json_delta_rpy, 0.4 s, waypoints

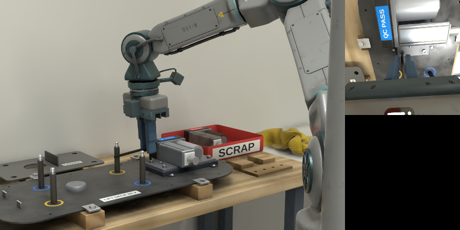R 597 50 886, 1 -7 -100, -99 -15 0, 13. Camera -496 608 1192, 85 -49 -19, -49 -87 0

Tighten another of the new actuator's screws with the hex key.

{"arm": {"position": {"x": -0.1, "y": 0.1, "z": -0.2}, "grip": 0.00}}
